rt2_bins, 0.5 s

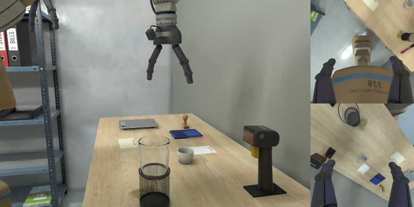R 421 -424 326, 9 1 -100, 8 100 2, 126, tips 0 -74 146, 0 74 147. L 284 -10 491, 0 0 -100, 0 -100 0, 126, tips 0 75 146, 0 -74 147. Camera -177 -787 375, 81 56 -18, 57 -82 -1

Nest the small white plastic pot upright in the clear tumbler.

0 185 134 66 131 115 116 0 128 128 128 128 128 128 128 128 128 128 128 128 0 128 128 128 128 128 128
